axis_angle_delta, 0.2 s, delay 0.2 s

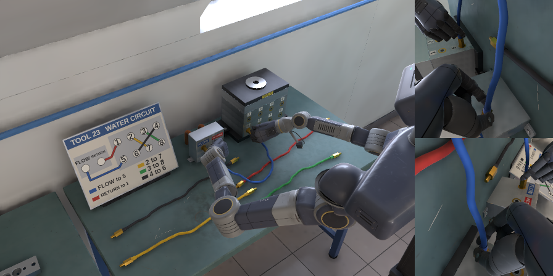R 709 -82 51, 81 -7 -58, 1 99 -12, 0, tips 16 37 123, 18 55 124, 6 44 66, -10 42 59, -21 40 54. L 710 157 77, 81 6 -58, 1 99 12, 3, tips 13 -34 124, 16 -58 126, 6 -45 62, -10 -43 56, -22 -42 51. Base. Camera -260 851 1220, 61 -43 -67, -58 -82 0

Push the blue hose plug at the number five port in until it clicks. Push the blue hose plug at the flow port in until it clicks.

right position: -1.1 0.2 1.4; rotation: 0.62 -0.70 0.35 0.1; gripper: 2.1; thumb: 0.0 -1.4 0.1; index: -0.3 1.7 0.1; middle: 0.0 0.0 0.7; ring: 0.0 -0.1 0.6; little: 0.0 -0.1 0.5
left position: -1.0 0.1 1.3; rotation: 0.00 -0.94 0.34 0.1; gripper: 1.8; thumb: 0.1 0.9 0.0; index: -0.2 -1.3 -0.1; middle: 0.0 0.1 0.4; ring: 0.0 0.1 0.4; little: 0.1 0.2 0.3
base: 0.0 0.0 0.0
